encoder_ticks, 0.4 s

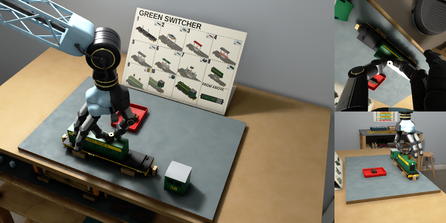R joints 9 46 -59 103 45 59 170, 478 -507 128, -1 0 -100, -23 97 0, 10, tips 0 -19 175, 30 94 177, 0 14 178, -30 95 176. Torso joints 506. Camera -246 -617 857, 75 -5 -66, -2 -100 5
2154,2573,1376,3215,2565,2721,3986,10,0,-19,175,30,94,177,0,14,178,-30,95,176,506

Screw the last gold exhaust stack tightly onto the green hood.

2155,2570,1380,3217,2562,2715,3970,11,0,-20,175,30,94,177,0,15,178,-30,95,176,506
